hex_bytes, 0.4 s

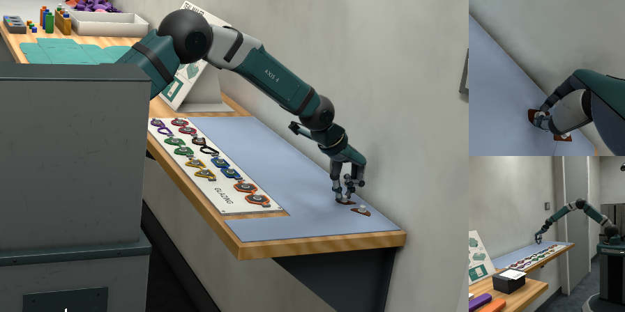R 318 633 1635, 4 100 2, 87 -4 48, 1, tips 15 35 125, 16 59 125, 7 43 73. Base. Camera 653, 4 33 94, 99 -11 0

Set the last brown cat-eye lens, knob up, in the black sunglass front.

7FF7F2733800800800FFF80B8278078067DE8068018027D4800800800
